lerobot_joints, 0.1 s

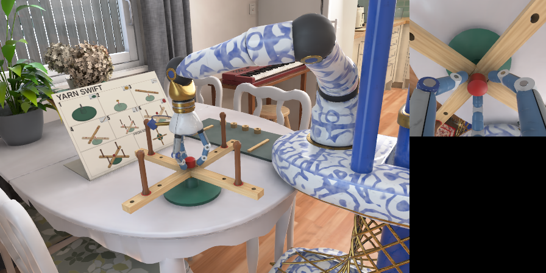R joints 78 -60 101 105 63 74 87, 340 352 95, -1 0 -100, 12 -99 0, 38, tips 0 -27 146, 24 14 147, -23 14 147. Torso joints 462. Base. Camera -236 958 499, 60 -71 -37, -78 -63 -6
{"j1.pos": 77.7, "j2.pos": -60.2, "j3.pos": 100.8, "j4.pos": 104.9, "j5.pos": 62.7, "j6.pos": 74.3, "j7.pos": 87.4, "grip.pos": 27, "thumb_x.pos": 0.0, "thumb_y.pos": -26.5, "thumb_z.pos": 146.4, "index_x.pos": 23.7, "index_y.pos": 14.1, "index_z.pos": 146.9, "middle_x.pos": -23.4, "middle_y.pos": 13.7, "middle_z.pos": 146.6, "t1.pos": 461.7, "forward.pos": 0.0, "left.pos": 0.0, "turn_left.pos": 0.0}

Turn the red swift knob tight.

{"j1.pos": 78.5, "j2.pos": -56.6, "j3.pos": 104.2, "j4.pos": 104.8, "j5.pos": 59.2, "j6.pos": 70.9, "j7.pos": 63.3, "grip.pos": 27, "thumb_x.pos": 0.0, "thumb_y.pos": -27.2, "thumb_z.pos": 146.3, "index_x.pos": 23.3, "index_y.pos": 14.0, "index_z.pos": 146.6, "middle_x.pos": -22.8, "middle_y.pos": 13.7, "middle_z.pos": 145.9, "t1.pos": 461.7, "forward.pos": -0.1, "left.pos": 0.0, "turn_left.pos": 0.0}
